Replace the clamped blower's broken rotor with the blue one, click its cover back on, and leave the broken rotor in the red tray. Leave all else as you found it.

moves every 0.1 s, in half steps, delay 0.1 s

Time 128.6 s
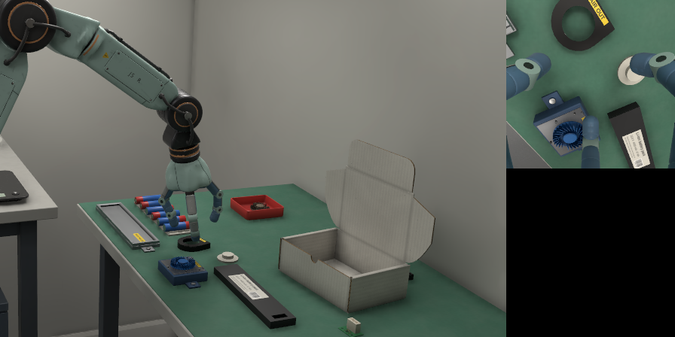C517 R482653660520597516591488460078t500453647i541523646m459524646e404550613

R507516553508490489500
R505522542507492490500
R502522528505496493500
R501516516
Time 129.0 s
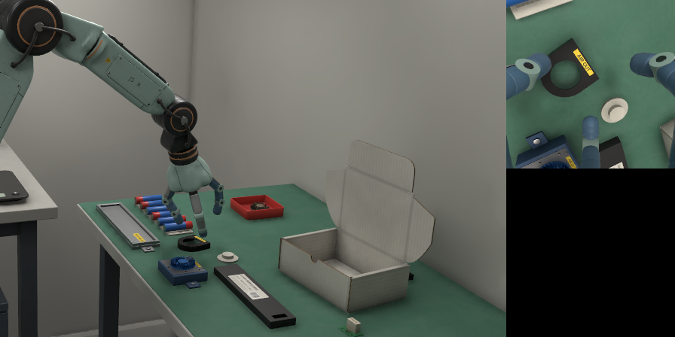C517 R484657671526594523592482465078t500453647i541523646m459524646e406552616

hold
hold
hold
R501512498503498500500
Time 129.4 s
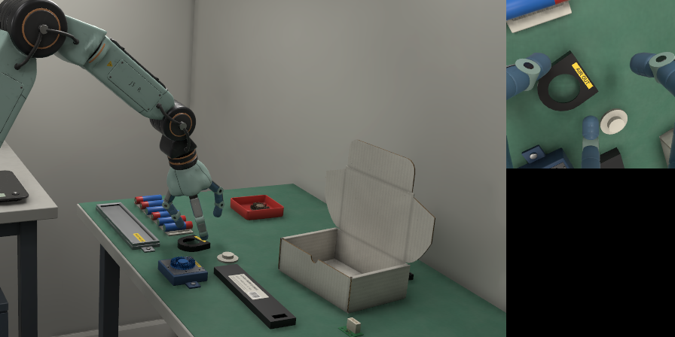C517 R484658672527593523592482465078t500453647i541523646m459524646e406552616

R501524498
R500528497
R498526499i499500500
R500520500t500504500i495497500m505497500
